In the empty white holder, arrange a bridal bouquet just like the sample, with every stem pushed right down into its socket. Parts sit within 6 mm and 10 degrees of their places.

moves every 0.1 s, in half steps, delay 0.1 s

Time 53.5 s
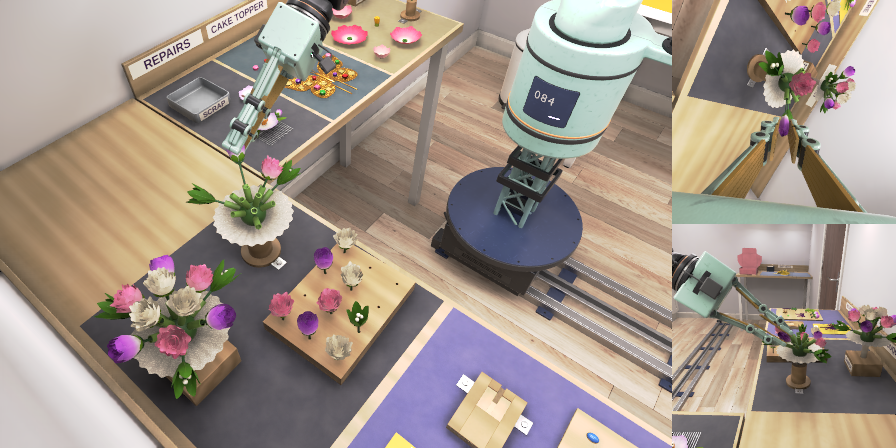C550 R454645419449556435495423437018e553497498

R509520477
R507514480
R505510486
hold
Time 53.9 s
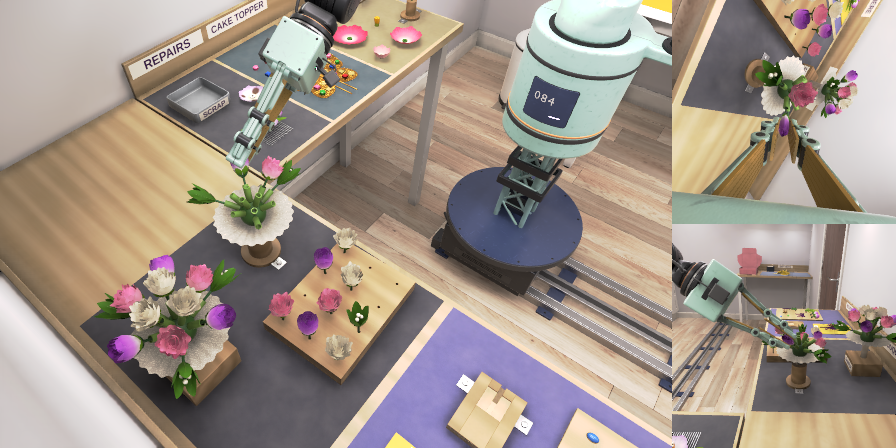C550 R455648416449556435495423437018e553499495

R501502498
hold
hold
R500502500500500500533
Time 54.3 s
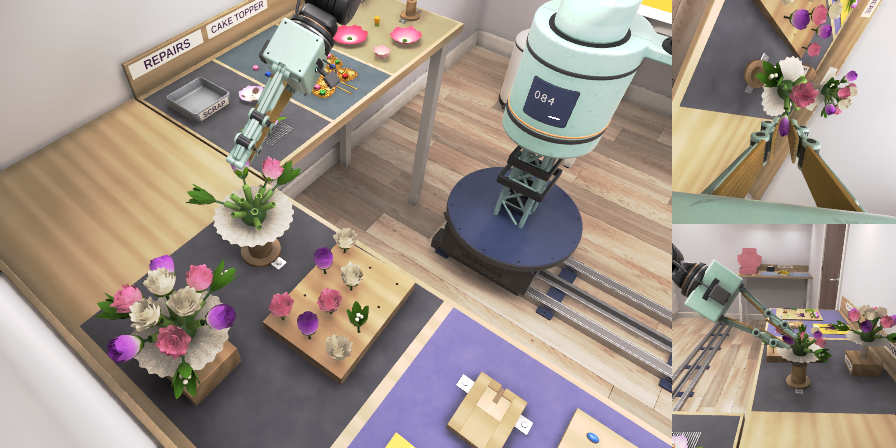C550 R455648416449556435495422437018e552499495

hold
hold
hold
hold
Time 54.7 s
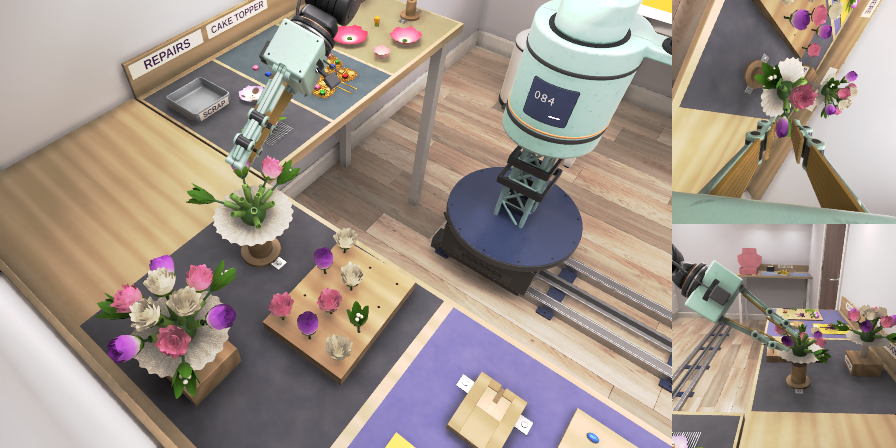C550 R455648416449556435495422437044e552499494

hold
R500500500
hold
hold
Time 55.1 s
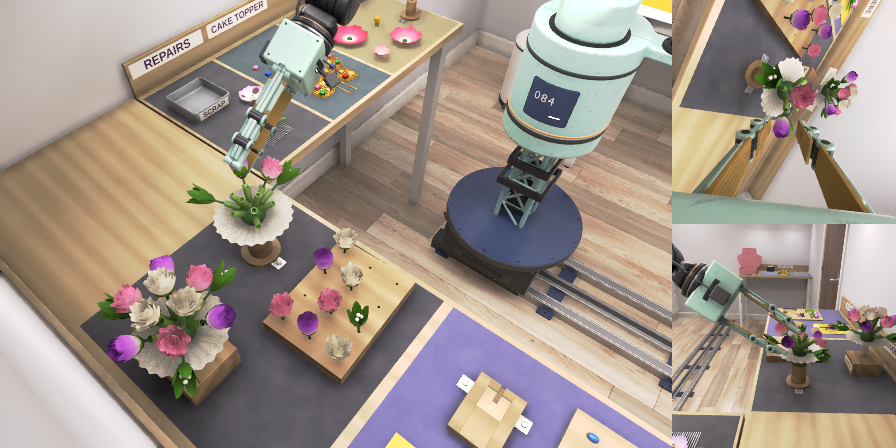C550 R455648416449556435495422437051e552499494

hold
R507492510
R518480523
R540462541502500501500
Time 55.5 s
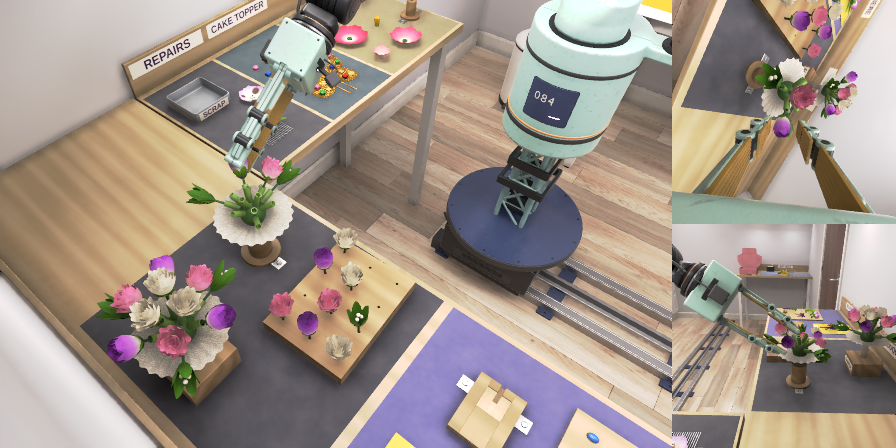C550 R457647418449556435495422437051e554497496

R556452549505500503503
R580458540513496509503
R593472522521492515503
R594490498528488520500
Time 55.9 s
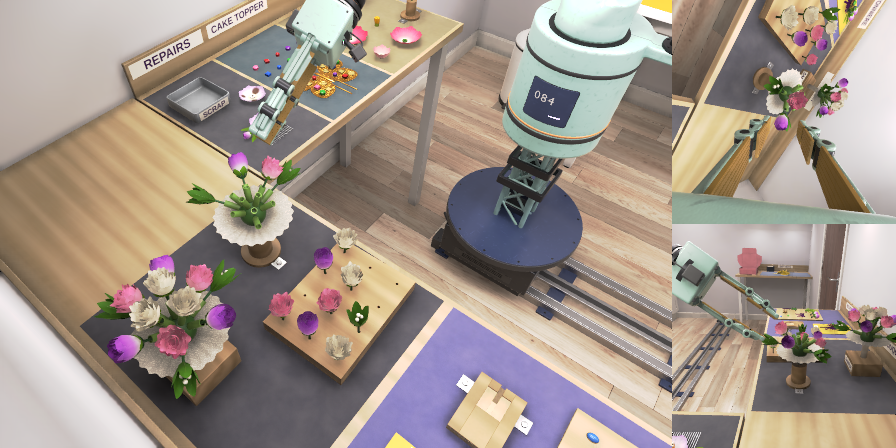C550 R474638426446557439504429430054e566485500

R587500488529484521500
R582508478530482519500
R579510472530482519500
R575512470530480519500
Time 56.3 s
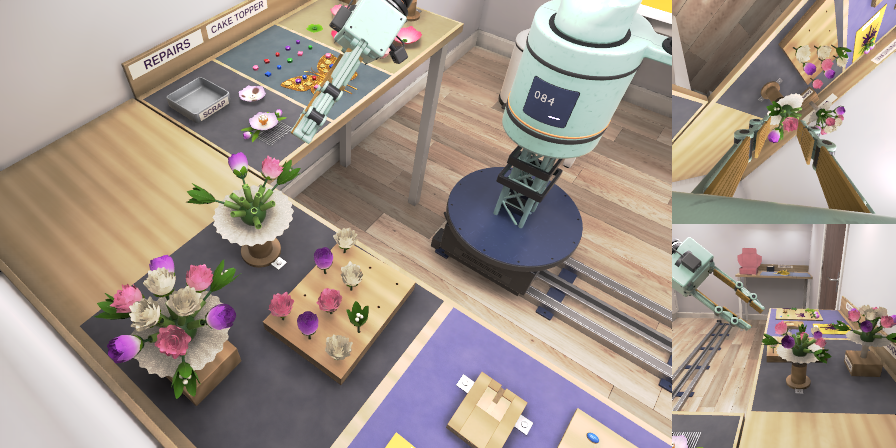C550 R488639422444560444521444419054e578480494

R571516469532480518500
R568520467530480516500
R567520464530480516500
R561524462530478516500
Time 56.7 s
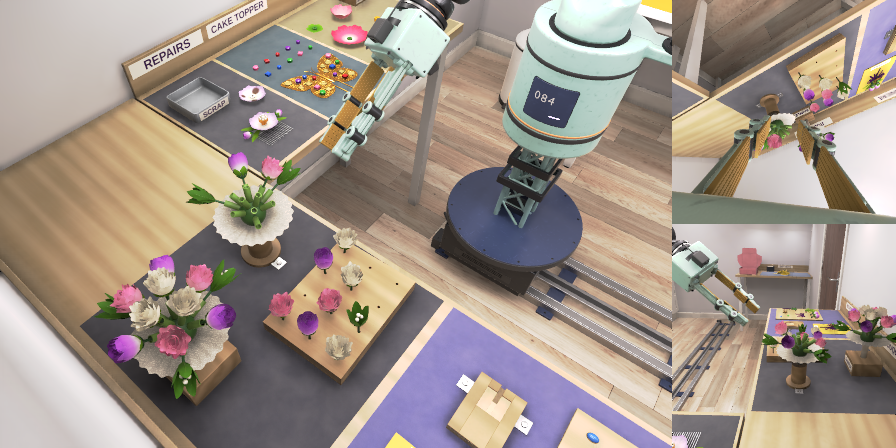C550 R503643416443564449539467414054e586478485

R558526460530478514500
R552534458530478514500
R545540454530478514500
R527556448526480511500
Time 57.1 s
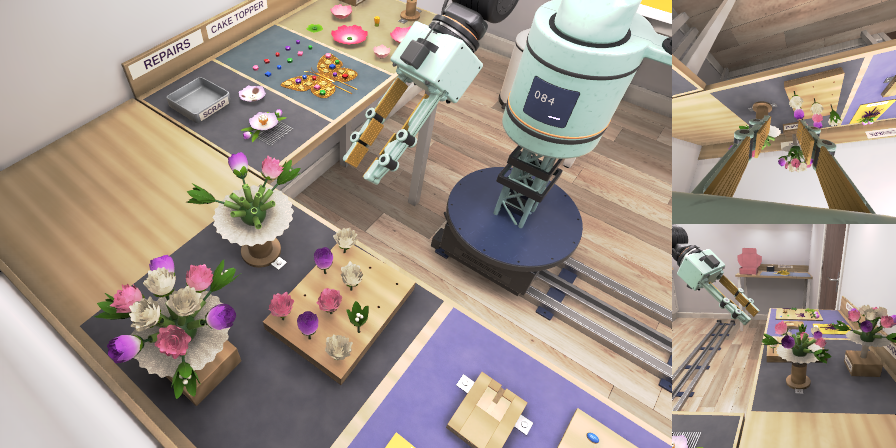C550 R513649407443568454555490417054e591481474

R508566444520484507500
R490556456510492503500
R484536474504496501500
R489512492
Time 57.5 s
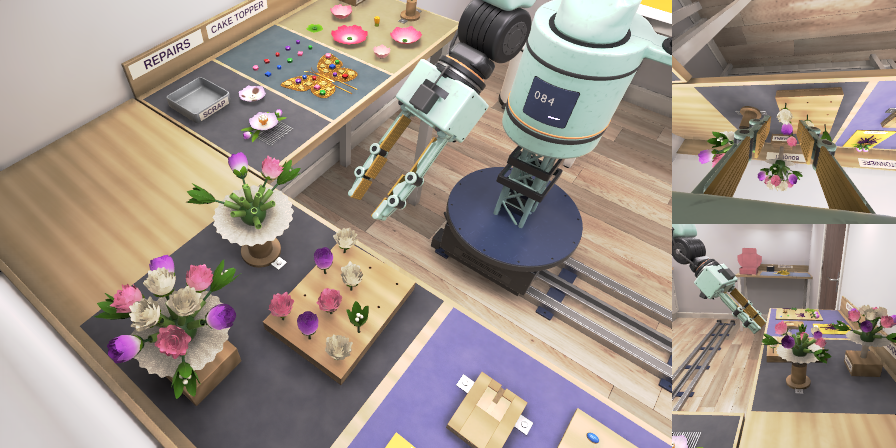C550 R513660398443571458561501420054e588489463

R494506498
hold
R500498500
hold
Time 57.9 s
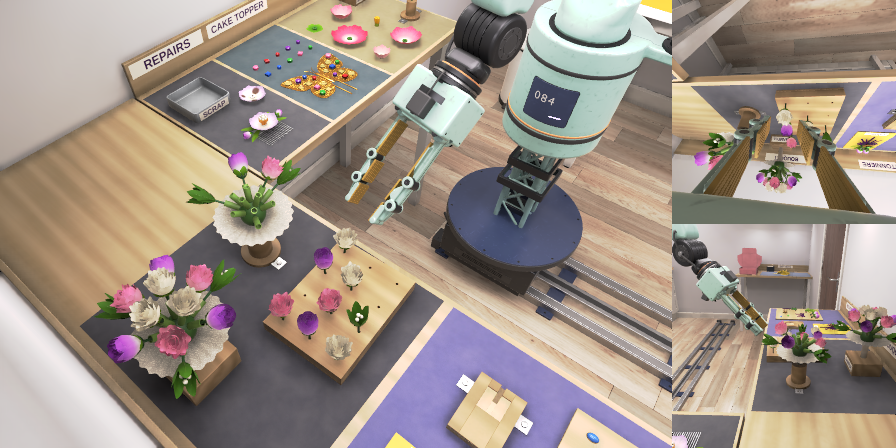C550 R513661398444571457561500421054e587490463

hold
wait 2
R500498500
hold
hold
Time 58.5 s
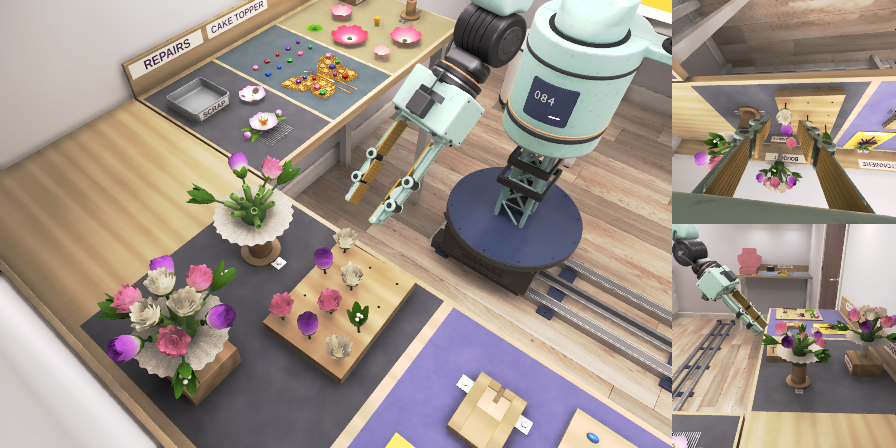C550 R513661398444571457561500421054e587489463

hold
R487516491
R476530483
R464544474
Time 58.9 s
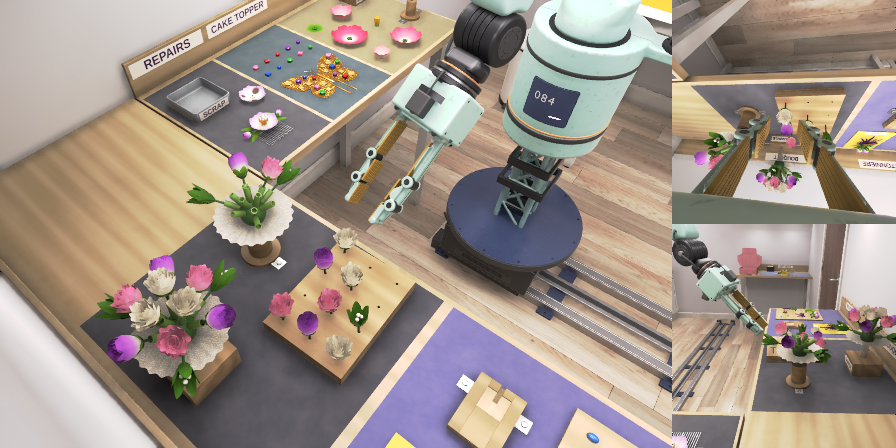C550 R511662397444571457561500421054e584492461

R466542476
R470538476
R477532481500500500463
R485516490
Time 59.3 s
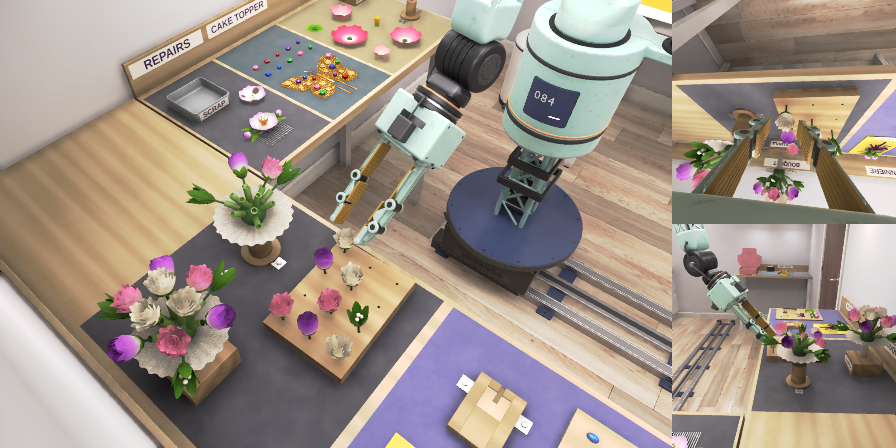C550 R504671392444571457561500421054e578500456

R492510494
hold
R500504500
hold
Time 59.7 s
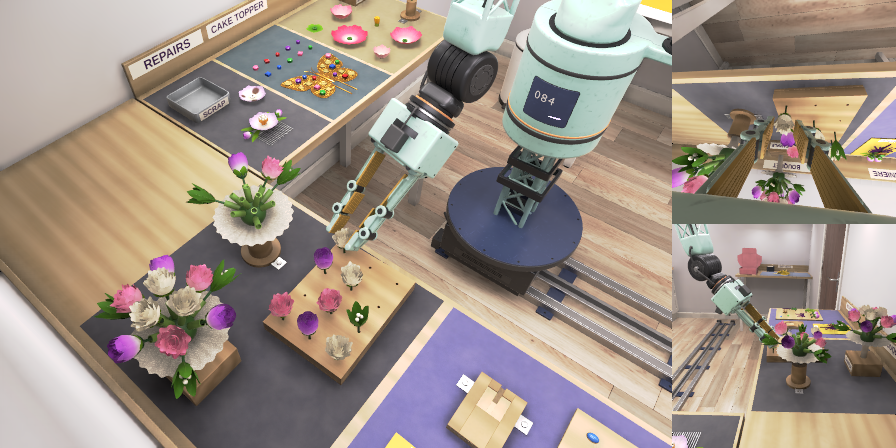C550 R503672391444571457561500421037e577501455

hold
hold
hold
hold
